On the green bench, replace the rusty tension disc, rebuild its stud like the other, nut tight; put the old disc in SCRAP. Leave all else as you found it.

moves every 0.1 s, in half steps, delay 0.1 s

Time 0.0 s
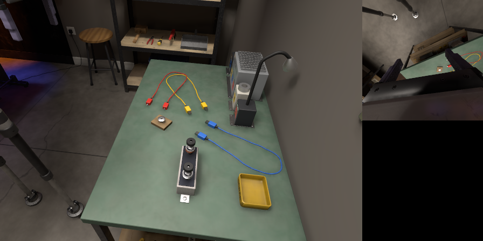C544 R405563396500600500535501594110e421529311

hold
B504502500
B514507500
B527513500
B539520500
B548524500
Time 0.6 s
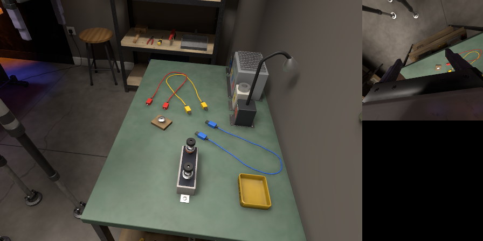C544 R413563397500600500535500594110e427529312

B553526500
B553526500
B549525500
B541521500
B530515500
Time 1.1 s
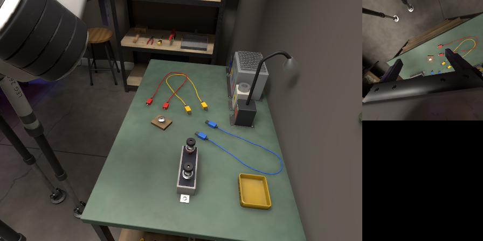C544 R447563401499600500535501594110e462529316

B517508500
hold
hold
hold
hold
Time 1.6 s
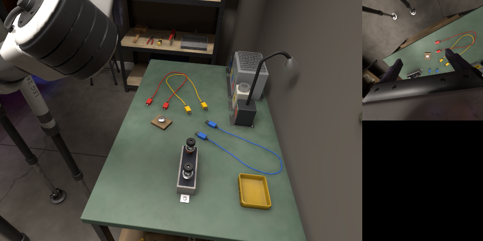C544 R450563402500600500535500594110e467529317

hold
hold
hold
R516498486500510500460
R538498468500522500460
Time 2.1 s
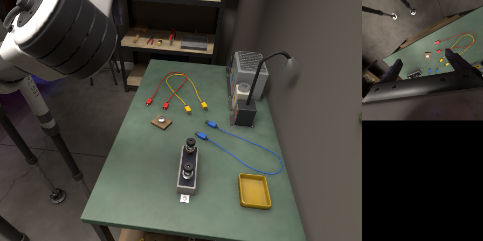C544 R451563401500600500535501594110e466529317

R557500449500534500460
R570502439500540500500
R579506432500542500460
R581512432500542500460
R581516432500544498464
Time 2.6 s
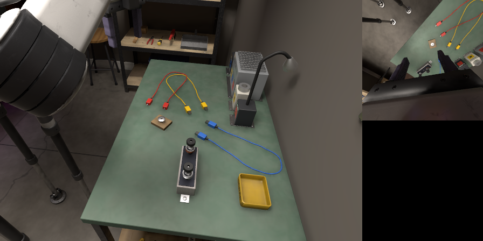C544 R468564386499600500564500577070e460532303

R579518430500544498500
R579522432500542500500
R579528432500542500500
R577534434498542498500e478512473
R576538436498542498500e480512475
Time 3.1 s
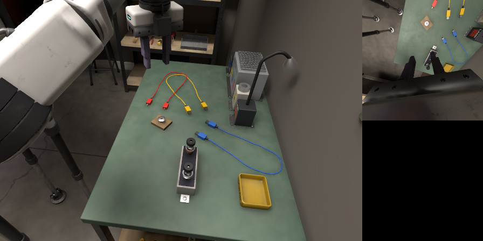C544 R490570367499600500589500545038e453538291

R572544439500542498500e487518480
R570554441500544500500e491524481
R563566446500544500500e494526485
R556576454500542498500
R543584465500542498500
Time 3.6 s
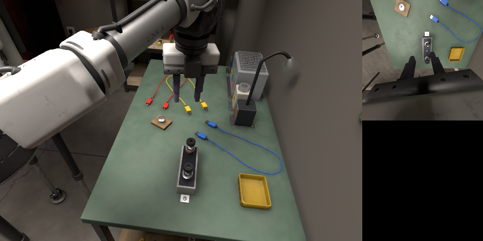C544 R509587350499600500600501503038e450545285

R533586475500542498500
R518572485500536498500
R507552493500526500500e499514496
R502526500500514500500e497504496
R500510500
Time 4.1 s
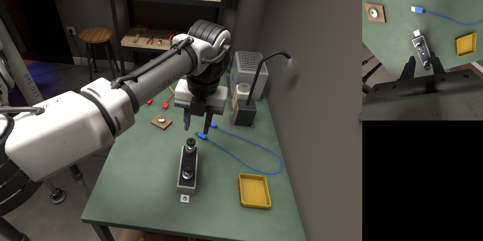C544 R513603347500600500597500475038e450552284

hold
hold
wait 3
R496518503
R491536505500502500500
R489546508
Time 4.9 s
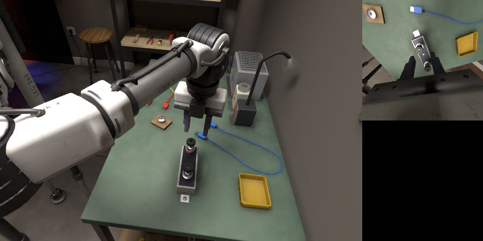C544 R513606347500600500597500475038e450554283

R491546507
R495542505
R498534500
R498520500
hold
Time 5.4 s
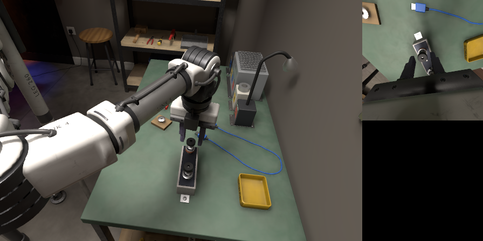C544 R511617348500600500597500474038e450559282

R500500500
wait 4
R500500500500500500475
R500500500500498500500
R500500500500496500500
R500500500500492500500e498496498
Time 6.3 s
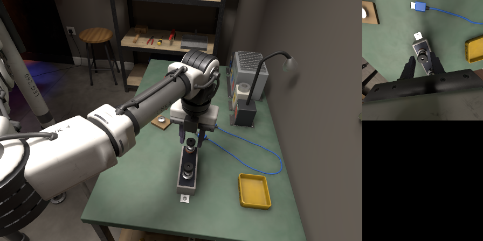C544 R511617348500600500597500474038e450559282

R500500500500464500500e498496498
R500500500500434498500
R500500500500410498500
R500500500500396500500e502506502
R500500500500390500500
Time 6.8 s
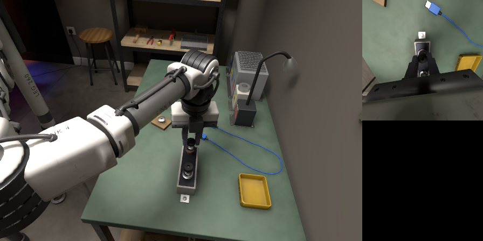C544 R511617348500600500598500518023e450560282

R500500500500390498500e500504500
R500500500500388498500
R500500500500388498500
R502500500500390498500e502506502
R502500500500390498500
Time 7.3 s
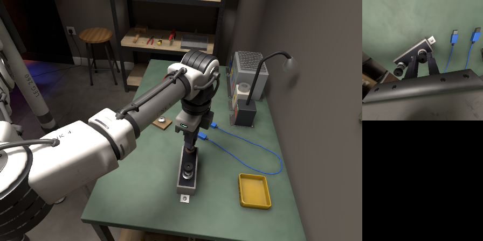C544 R511617348500600500536500593023e450562282

R500500500500390498500e500504500
R500500500500390498500
R500500500500390498500e500504500
R500500500500388500500
R500500500498388498500e500502500
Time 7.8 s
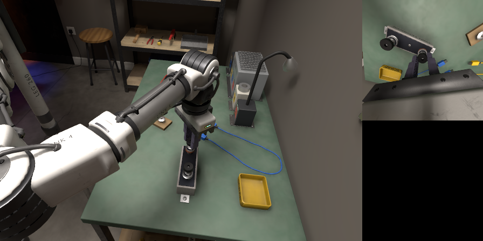C544 R511617348500600500440500580023e450564282

R500500500498390498500
R500500500500390498500e500504500
R500500500500390498500
R500500500498390498500e500498500
R500500500498388498500
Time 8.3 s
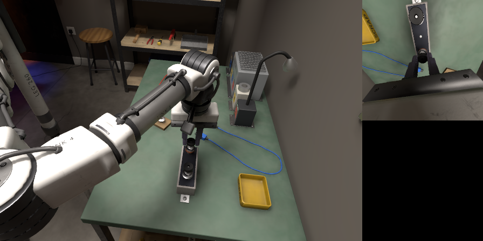C544 R511617348500600500400500490023e450565282

R500500500500388498500e500504500
R500500500500390498500
R500500500500390498500e498500498
R500500500500390500500
R500500500500390500500e500504500
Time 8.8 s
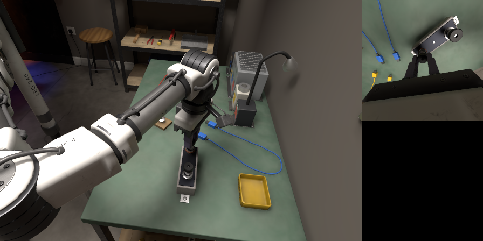C544 R511617348500600500456500410023e450566282

R500500500500390500500
R500500500500398500500e500504500
R500500500500412500500
R500500500500448500500
R500500500500482500500
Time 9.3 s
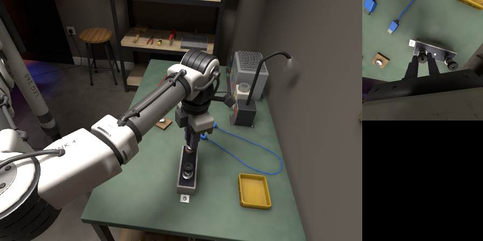C544 R511617348500600500547500412023e451567282

hold
hold
R500500500500500500510
R500500500500508500508
R500500500500538500500e500494498
R500500500500570500500
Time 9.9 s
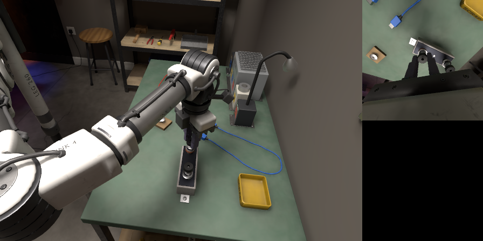C544 R511617348500600500549500413029e451567282

R500500500500592500500
R500500500500604500500
R502500500500610500500
R500500500500610500500
R500500500500610500500
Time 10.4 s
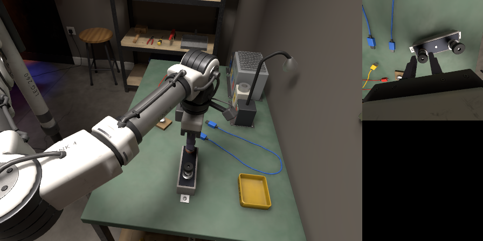C544 R511617348500600500472500404031e451568282

R500500500502610500500
R500500500502612500500
R500500500500612500500
R500500500500610502500
R500500500500610502500
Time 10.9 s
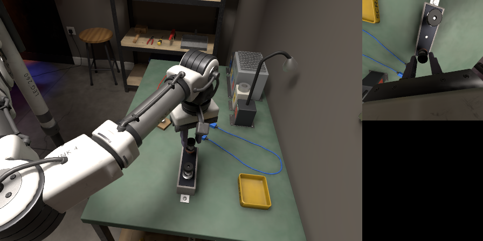C544 R511617348501600500404500474031e451571282

R500500500500610500500
R500500500500610500500
R500500500500612500500
R500500500500612500500
R500500500502610500500
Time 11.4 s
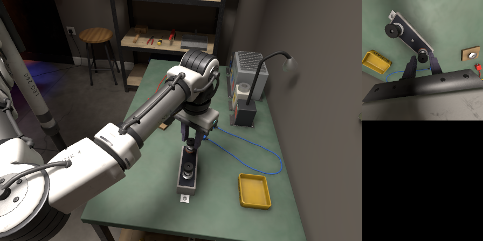C544 R511617348500600500427500569031e451574283

R500500500502610500500
R500500500500610502500
R500502500500610502500
R500502500500612500500
R500500500500612500500
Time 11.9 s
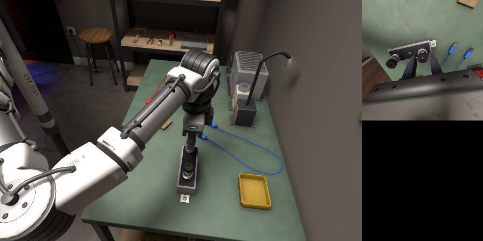C544 R511617348500600500520500598031e452578284

R500500502502610500500e491402483
R500500502502610500500e485342480
R497496496500612500500
R498498498502610500500
R502502498502602500500e498490500
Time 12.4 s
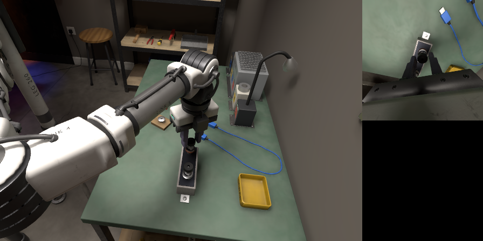C544 R511617348500600500594500533031e450560282

R502500500500588500500
R500498502500552500500
R500500500500518500500
hold
hold
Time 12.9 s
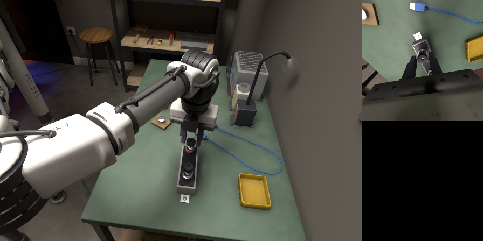C544 R511617348500600500596499472031e450558282

R498500500500498500482
R500500500500492502500
R500500500500464500500
R500500502500430500500e502504502
R500500502500406500500
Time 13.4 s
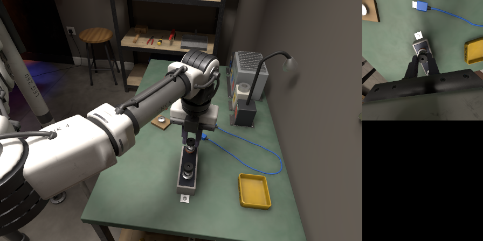C544 R511617348500600500599500483023e450559282

R500500502500396500500e500508498
R500500500500390500500
R500500500500388498500e500504500
R500500500500390500500
R500500500500390500500
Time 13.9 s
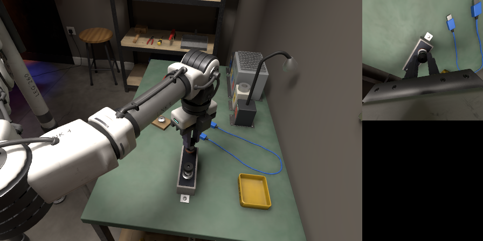C544 R511617348500600500563500577023e450561282

R500500500500388500500e502508502
R500500500500388498500
R500500500500390498500e500502500
R500500500500390500500
R500500500500388500500e502504502
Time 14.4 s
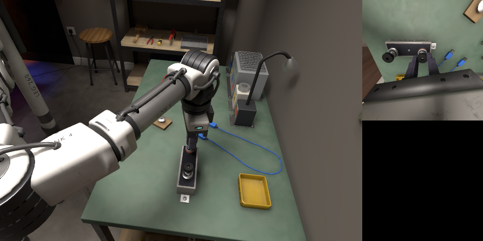C544 R511617348500600500467500594023e450563282

R500500500500388498500
R500500500500390498500e500506500
R500500500500390498500
R500500500500388498500e500502500
R500500500500388498500
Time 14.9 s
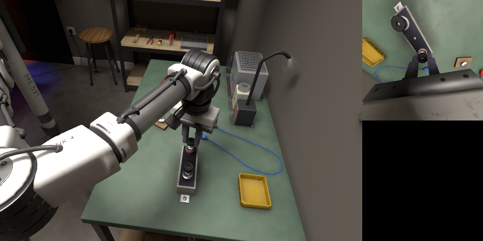C544 R511617348500600500405499531023e450565282

R500500500500390498500e498498498
R500500500500390498500
R500500500500388498500
R500500500500388498500e500504500
R500500500502390498500
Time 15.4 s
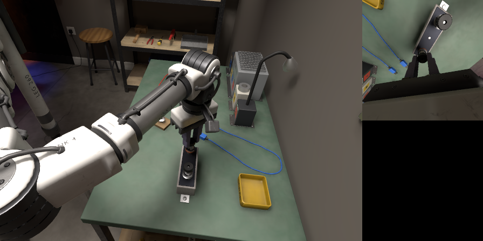C544 R511617348499600500424499435023e451566282

R502500500502390498500e498498498
R502500500502390498500
R502500500502390498500
R502500500502398498500e498504498
R500500500502412498500
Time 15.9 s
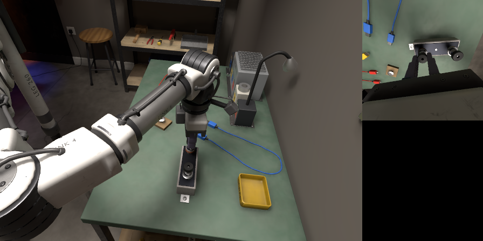C544 R511617348499600499516500401023e451567282

R500500500502446498500
hold
hold
hold
R500500500500502500510
R500500500500508500508
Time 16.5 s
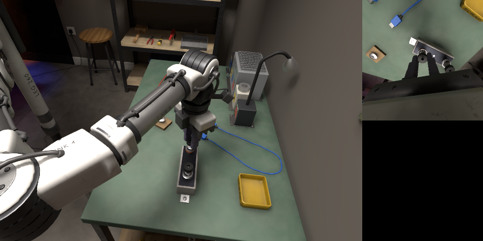C544 R511617348500600500555500416023e450567282

R500500500500538500500
R500500500500570500500e500496498
R500500500500592500500
R500500500500604500500
R502500500502610500500
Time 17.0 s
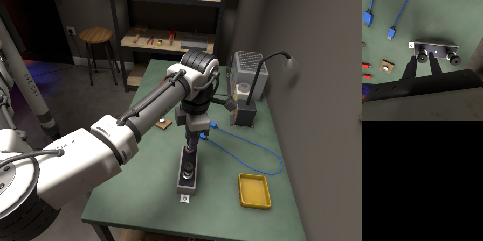C544 R511617348500600500513500401031e450567282

R502500500500612500500
R500500500500612502500
R498500502500610502500
R500500500500610500500
R500500500500610500500
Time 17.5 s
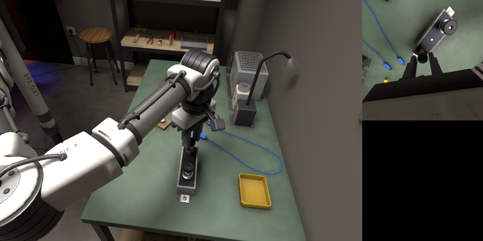C544 R511617348500600500422500437031e451569282

R500500500500612500500
R500500500500612500500
R500500500500610500500
R500500500502610500500
R500500500502610502500
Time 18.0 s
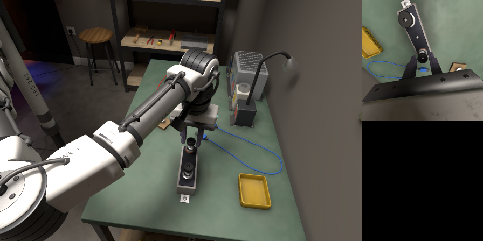C544 R511617348500600500406500534031e451572283

R500500500500612502500
R500500500500612500500
R500500500500610500500
R500500500500610500500
R500500500500612502500
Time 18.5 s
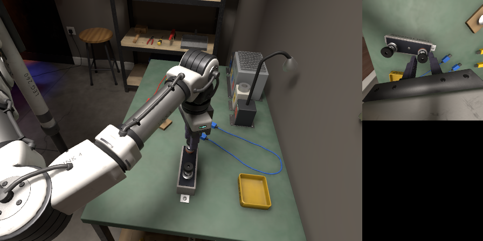C544 R511617348500600500480500598031e451576283

R500500500502612500500
R500500500502610500500
R500500500500610500500
R500500502500610502500e494400485
R500500502500610500500e485338480
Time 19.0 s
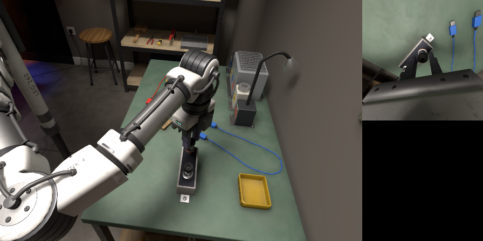C544 R511617349500600500580500560031e451572283

R499498496500612500500
R498500498502602500500e496470501
R502500500502588502500
R500500500500554500500
hold
